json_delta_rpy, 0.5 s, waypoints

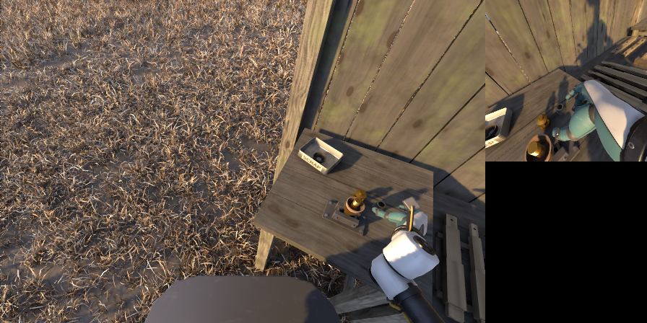R 364 -445 137, 73 7 -67, 10 -100 0, 46, tips 15 5 125, 15 89 126, 7 43 74, -10 40 65, -21 39 59. Base. Camera 65 -6 737, 63 1 -78, 1 -100 0

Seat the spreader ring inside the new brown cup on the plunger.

{"arm": {"position": {"x": 18.8, "y": -53.8, "z": -71.6}, "rotation": {"roll": 0.7, "pitch": -7.1, "yaw": -9.1}, "thumb": {"thumb_x": -0.1, "thumb_y": 0.1, "thumb_z": 0.0}, "index": {"index_x": 0.0, "index_y": -0.2, "index_z": 0.0}, "middle": {"middle_x": 0.0, "middle_y": 0.3, "middle_z": -1.2}, "ring": {"ring_x": 0.0, "ring_y": 0.1, "ring_z": 0.0}, "little": {"little_x": 0.5, "little_y": 0.0, "little_z": -0.3}}, "base": {"forward": 0.1, "left": 0.2, "turn_left": 0.0}}
